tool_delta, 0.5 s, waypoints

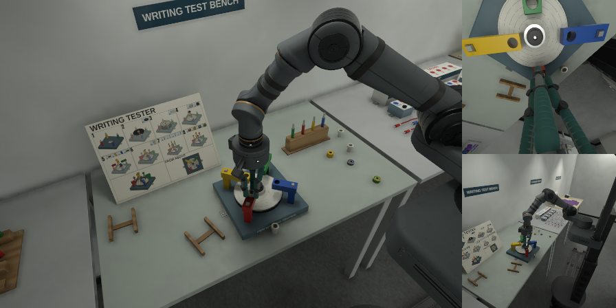R 19 661 567, -1 100 -2, 96 2 29, 22. Base. Camera 786, -4 66 75, 100 7 0

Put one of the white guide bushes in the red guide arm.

R500500501500500500510 B500500500
